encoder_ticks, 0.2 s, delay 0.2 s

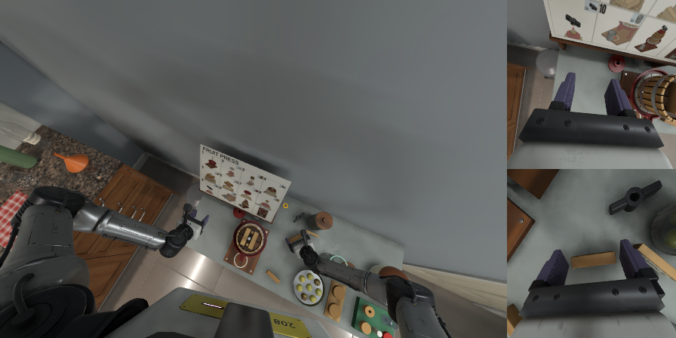R joints 17 39 -99 76 -54 -29 -69, 243 -214 42, 50 35 -79, 57 -82 0, 85. L joints 41 57 -123 122 -32 -64 -69, 242 259 241, 63 -13 -77, -21 -98 0, 50. Torso joints 679. Base. Head 11 69. Camera 215 11 1023, 36 7 -93, 19 -98 0
2238,2487,918,2912,1434,1723,1262,85,2509,2701,645,3433,1683,1314,1265,50,679,0,0,2048,2175,2830

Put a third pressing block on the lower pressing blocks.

2236,2456,914,2854,1393,1736,1315,45,2508,2700,645,3431,1682,1315,1267,50,680,0,0,2048,2175,2829
